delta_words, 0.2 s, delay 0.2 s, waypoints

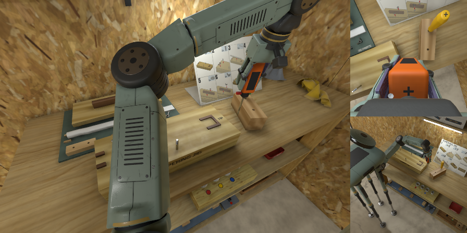R 246 247 463, -2 97 25, 100 1 6, 42. Base. Camera 476, 0 66 75, 100 0 0

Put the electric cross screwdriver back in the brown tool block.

R right 48 up 2 away 27 tipaway 1 ccw 2 tipright 1 close 10 B500500500
